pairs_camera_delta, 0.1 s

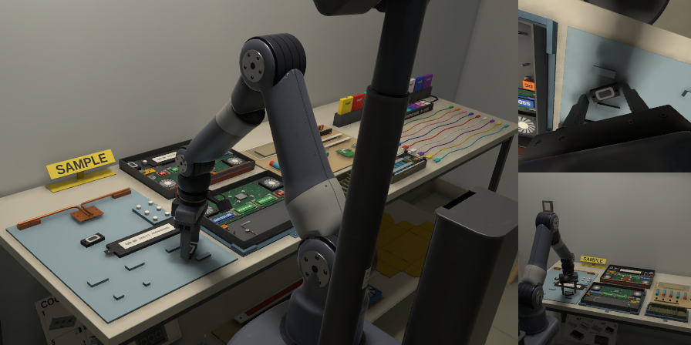R -163 171 1394, -10 89 44, -20 41 -89, 64. Base. Camera 809, 10 -89 -44

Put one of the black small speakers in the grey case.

position x=-1 y=+2 z=+0 rotation rx=+0.0 ry=+0.0 rz=+0.1 | base forward=+0 left=+0 turn_left=+0.0
